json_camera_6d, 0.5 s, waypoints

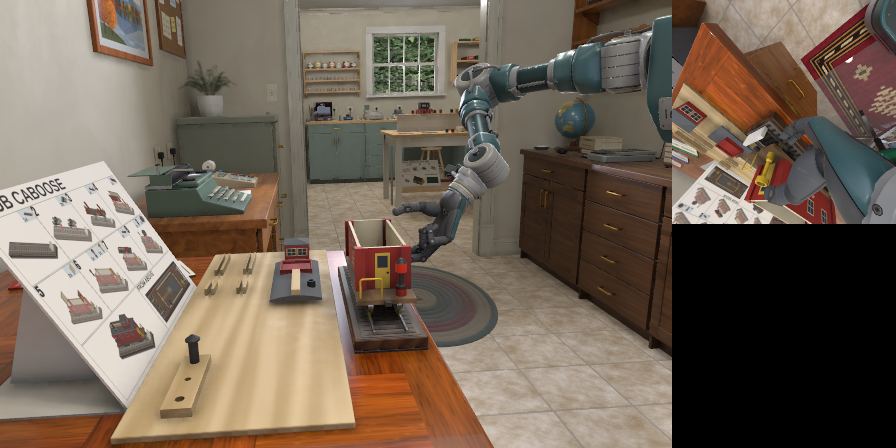R 132 19 1028, -95 20 -23, 14 96 25, 74, tips 15 2 124, 24 91 126, 6 91 126, -10 40 66, -21 40 59. Base. Camera 358, -3 -97 -23
{"arm": {"position": [0.132, 0.019, 1.028], "rotation": [-0.277, -0.208, 0.938, 0.143, 0.956, 0.254], "gripper": 0.074, "thumb": [0.015, 0.002, 0.124], "index": [0.024, 0.091, 0.126], "middle": [0.006, 0.091, 0.126], "ring": [-0.010, 0.040, 0.066], "little": [-0.021, 0.040, 0.059]}, "base": [0.000, 0.000, 0.000]}

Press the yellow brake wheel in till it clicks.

{"arm": {"position": [0.104, 0.023, 1.022], "rotation": [-0.265, -0.213, 0.941, 0.127, 0.959, 0.252], "gripper": 0.075, "thumb": [0.015, 0.002, 0.125], "index": [0.024, 0.092, 0.126], "middle": [0.006, 0.091, 0.126], "ring": [-0.010, 0.040, 0.066], "little": [-0.021, 0.040, 0.059]}, "base": [0.000, 0.000, 0.000]}
